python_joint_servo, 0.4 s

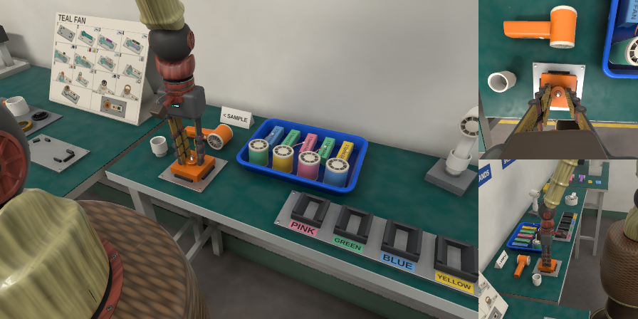R joints -14 14 41 104 -1 21 11, 471 109 48, 0 0 -100, 7 -100 1, 32. Torso joints 253. Camera -23 -287 515, 69 37 -62, 44 -89 -4
arm.servo_j([-0.244, 0.236, 0.715, 1.817, -0.012, 0.368, 0.189])
arm.gripper.move(0.032)
torso.move(0.253)

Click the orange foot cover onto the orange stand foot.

arm.servo_j([-0.243, 0.223, 0.711, 1.824, -0.013, 0.374, 0.202])
arm.gripper.move(0.066)
